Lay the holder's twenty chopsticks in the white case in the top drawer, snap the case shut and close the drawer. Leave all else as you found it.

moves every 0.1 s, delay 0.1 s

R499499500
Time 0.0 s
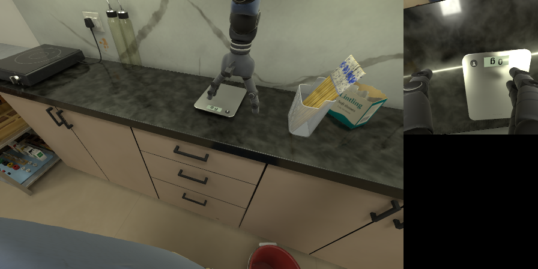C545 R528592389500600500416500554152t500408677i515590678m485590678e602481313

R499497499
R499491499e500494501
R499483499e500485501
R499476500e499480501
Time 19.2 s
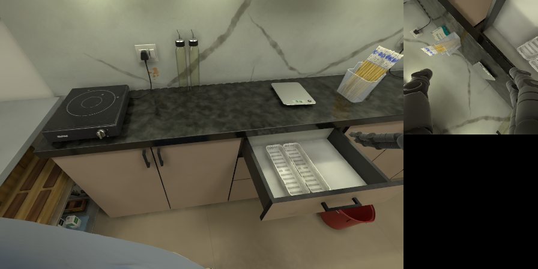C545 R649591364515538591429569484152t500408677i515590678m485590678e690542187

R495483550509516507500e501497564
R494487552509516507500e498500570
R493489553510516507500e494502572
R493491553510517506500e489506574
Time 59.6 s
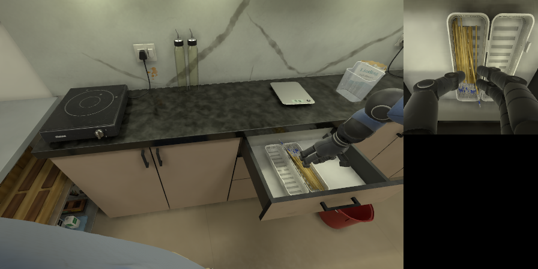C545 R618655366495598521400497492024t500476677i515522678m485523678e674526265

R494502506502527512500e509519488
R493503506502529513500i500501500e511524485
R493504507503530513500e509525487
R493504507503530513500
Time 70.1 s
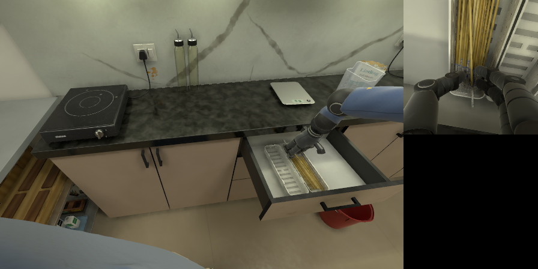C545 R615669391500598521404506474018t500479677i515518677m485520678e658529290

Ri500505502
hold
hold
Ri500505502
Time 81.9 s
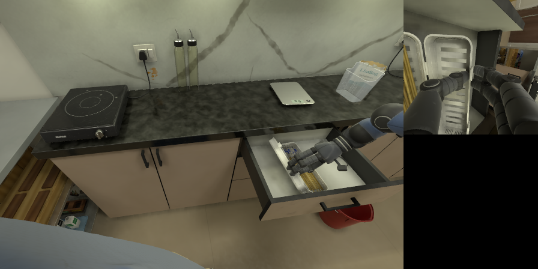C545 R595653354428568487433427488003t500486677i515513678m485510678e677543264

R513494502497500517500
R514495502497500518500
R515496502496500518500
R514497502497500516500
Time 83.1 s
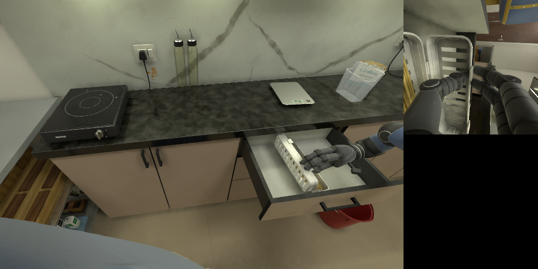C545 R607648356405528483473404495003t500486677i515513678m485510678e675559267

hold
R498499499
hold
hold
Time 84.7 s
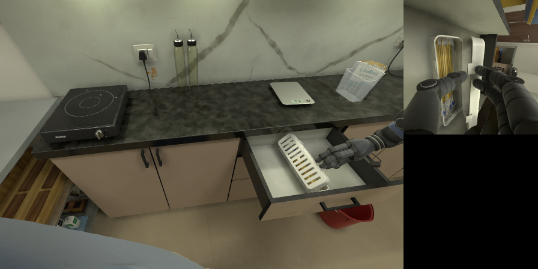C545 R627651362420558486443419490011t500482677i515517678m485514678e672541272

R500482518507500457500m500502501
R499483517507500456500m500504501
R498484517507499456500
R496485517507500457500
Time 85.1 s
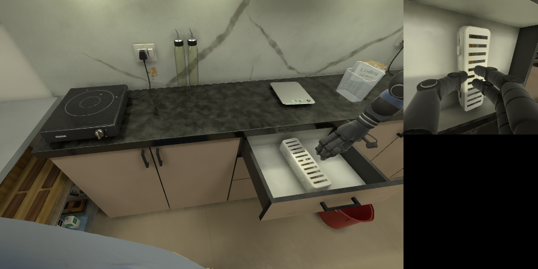C545 R630645370471596495406470483010t500483677i515515678m485514678e666514274

R495487515506500462500e467480535
R495490511505499471500e480504529
R498496505503500485500e490508517
R499499500500500495500e495504508
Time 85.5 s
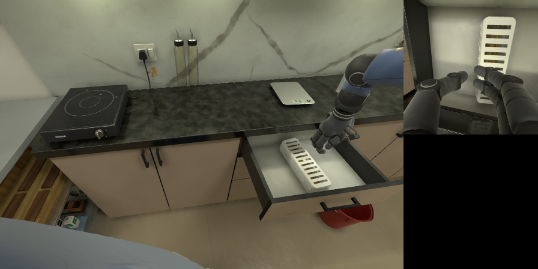C545 R630641375518598504403519482010t500483677i515515678m485515678e654503285

hold
hold
hold
R498499500
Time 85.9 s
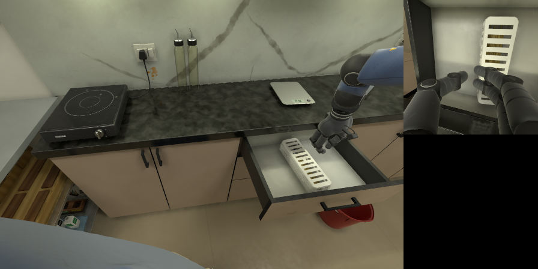C545 R630640375520598504404521483010t500483677i515515678m485515678e652503287

hold
hold
hold
R500507500t500497500i500504500m500504500
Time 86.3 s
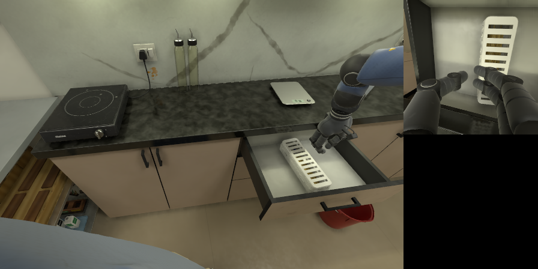C545 R630641375520598503404521483010t500483677i515515678m485515678e652503287

R501516501500499500500t500489500i500512500m500512500
R501522502t500481500i500520500m500520500
R501523502500499500500t500479500i500522500m500522500
R500520501
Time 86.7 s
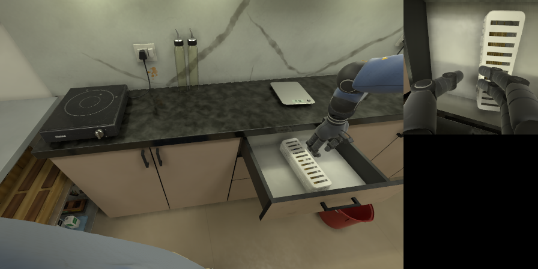C545 R631648376520598503404520481036t500470677i515528678m485528678e652508289

R500515500501499499500
R499512500i500503500
R499509500e505515501
R499507500t500499500e507518499
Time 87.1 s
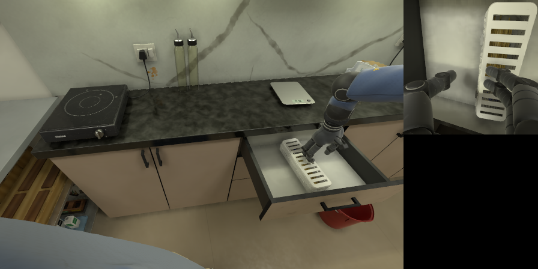C545 R631655377521598504404521480058t500459677i515539678m485539678e653513291

R500507499i500502501e506517499
Re503510500
Rm500503501
R499501500i500503501m500503501
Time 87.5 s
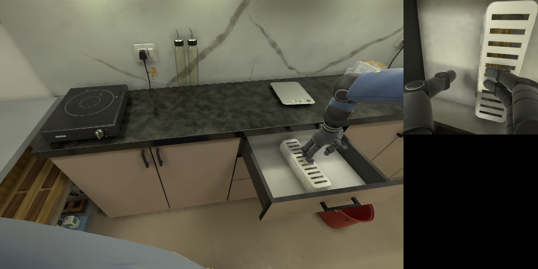C545 R631656377520598504404520480058t500458677i515539677m485539677e656518290

R499497500
R499489500i500503501m500504501
R498479499
R498470500i500499500m500499500
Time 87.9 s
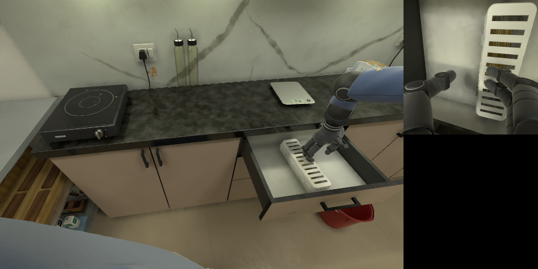C545 R631654377520598504404521480061t500458677i515541678m485542678e655517290

R499469500i500499500
R499477500
R499485500
hold
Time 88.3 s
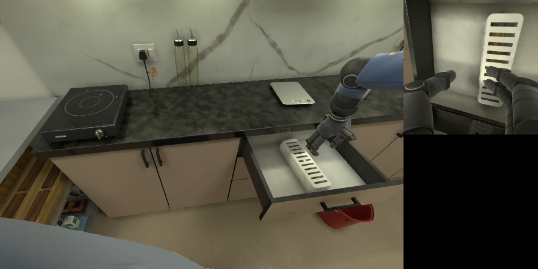C545 R631643377521598505404521480060t500458677i515541678m485541678e655510287

R499497500
hold
hold
hold
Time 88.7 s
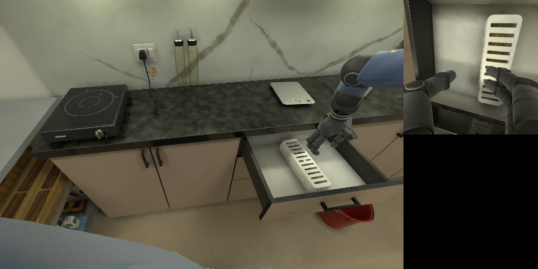C545 R631642377521598504404521480060t500458677i515541678m485541678e655509287

hold
hold
hold
hold
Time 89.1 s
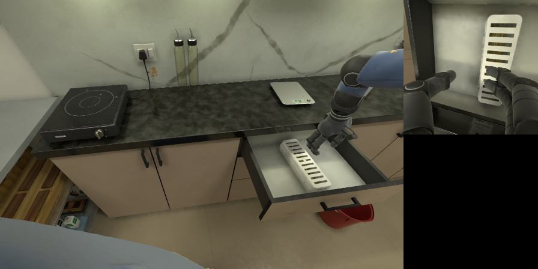C545 R631642377521598504404521480060t500458677i515541678m485541678e655509287

hold
hold
R502492489
R506485477502500501500e515490475
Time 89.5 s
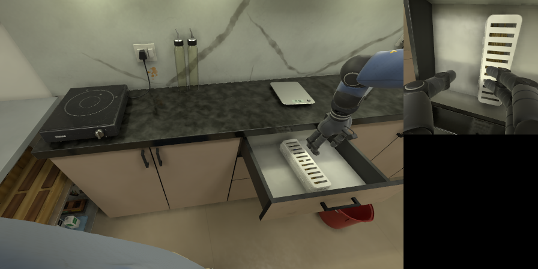C545 R631642376521598504404521480060t500458677i515541678m485541678e655509287

R513482467505500502500e526490457
R519485461506500503500e532493445
R522490459507500505500e532494437
R523493460508500505500e532500432
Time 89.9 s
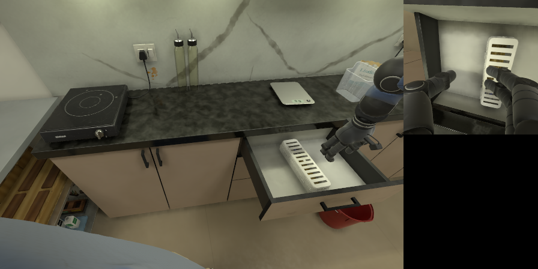C545 R638636362517598512404519482060t500458677i515541678m485541678e665505269

R524494460508499504500e532509428
R524494460508499504500e529513426
R524495461508500505500e525517425
R523495463508500505500e521521425
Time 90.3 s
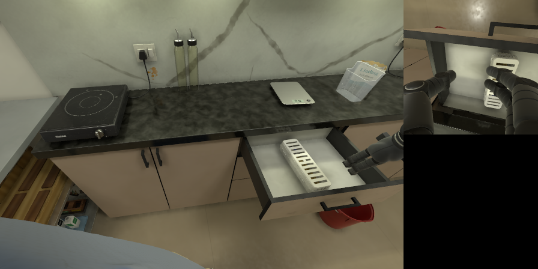C545 R649634344510596524403515483060t500458677i515541678m485541678e679506238

R522495464508500504500e517523423
R520501464509500504500e512528425
R518508466510500505500e508534425
R515518470511499506500
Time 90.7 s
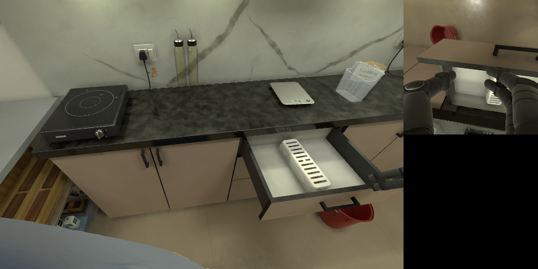C545 R659634329504593537402510485060t500458677i515541678m485541678e686515205

R510531474512499506500
R506541479513500506500
R503545486513500506500e497540457
R501542494510500505500
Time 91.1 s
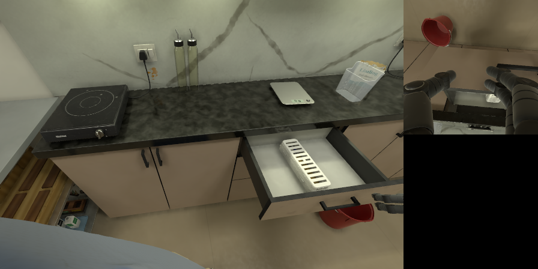C545 R663648320495585553401503485060t500458677i515541678m485541678e687534178

R499535503507500503500
R497527511505499502500
R496517517e504514516
R495509522e505517521
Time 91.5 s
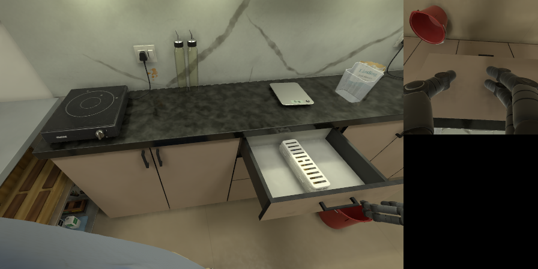C545 R662663323491579560401500485060t500458677i515541678m485541678e688544175

R495504527e504518522
R493501535e506515532
R492500542e506508542
R491498548m500502500
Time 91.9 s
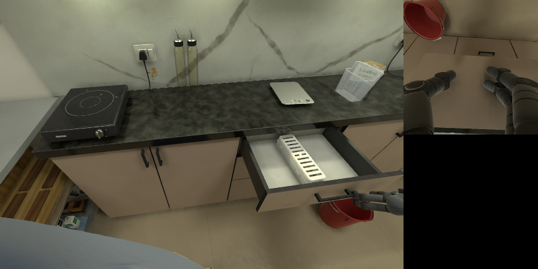C545 R661665335490579560401500484060t500458677i515541678m485539678e689550185

R490498551
R490498552
R490498552m500503501e499500555
R490498552e497500555
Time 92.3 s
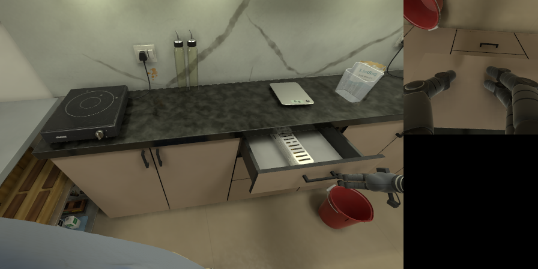C545 R657666356490579560401500484060t500458677i515541678m485539678e691550206

R489498552e495502554
R489498552e493503553
R490499552m500504501e491504552
R490499550e489503549
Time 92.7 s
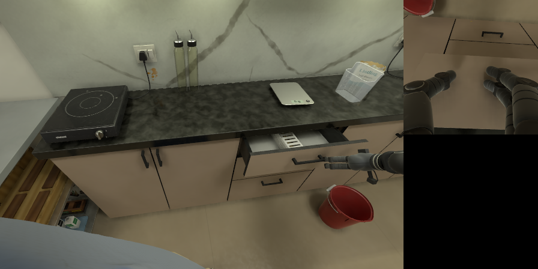C545 R654666378490579560401500484059t500458677i515541678m485539678e689550229

R490498546
R491498539m500505501
R492498530
R493498522
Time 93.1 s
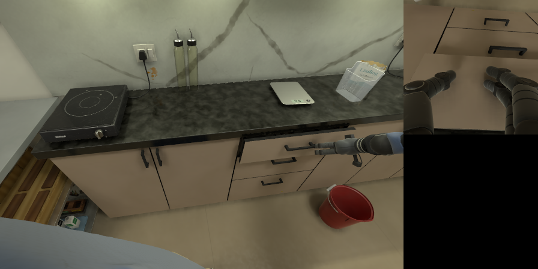C545 R652665396490579560401500484059t500458677i515541678m485539678e684550246

R494498517m500506500
R495498515
R494498513
R494498511m500506500
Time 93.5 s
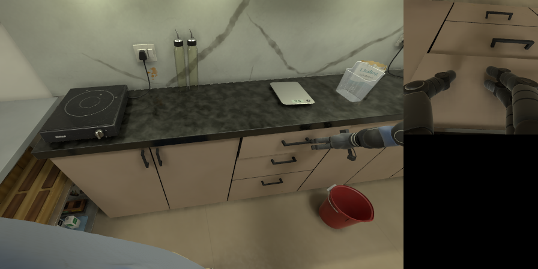C545 R651665403490579560401500484060t500458677i515541678m485540678e681551253

R495499506
R496499502
hold
Rm500506500
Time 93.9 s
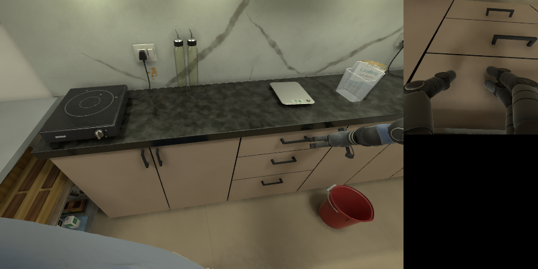C545 R650665405490579561401500485060t500458677i515541678m485540678e680552256

hold
hold
hold
hold
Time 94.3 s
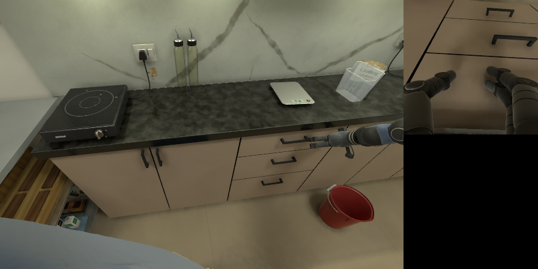C545 R650665405490579561401500484060t500458677i515541678m485540678e680552256

hold
R496498500m500507500
R497494492t500491500i500509500m500516500e502496496
R498489482t500483500i500517500m500527499
